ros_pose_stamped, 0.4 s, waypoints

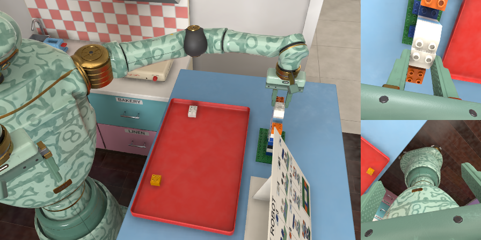R 404 -78 473, 0 0 -100, 0 -100 0, 110. L 440 674 210, 0 0 -100, -83 -55 0, 30. Base. Camera 828 -48 964, -54 42 -73, 66 75 -6
right_pose: {position: {x: 0.4043, y: -0.0778, z: 0.4732}, orientation: {x: 1.000, y: 0.000, z: 0.000, w: 0.000}}
right_gripper: {position: 0.1100}
left_pose: {position: {x: 0.4402, y: 0.6744, z: 0.2102}, orientation: {x: -0.882, y: 0.472, z: -0.002, w: 0.001}}
left_gripper: {position: 0.0304}
base: {forward: 0.0000, left: 0.0000, turn_left: 0.000}

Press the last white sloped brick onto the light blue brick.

right_pose: {position: {x: 0.4039, y: -0.0779, z: 0.4733}, orientation: {x: 1.000, y: 0.000, z: 0.000, w: 0.000}}
left_pose: {position: {x: 0.4415, y: 0.6742, z: 0.2085}, orientation: {x: -0.882, y: 0.472, z: -0.002, w: 0.001}}
left_gripper: {position: 0.0000}
base: {forward: 0.0000, left: -0.0001, turn_left: 0.000}
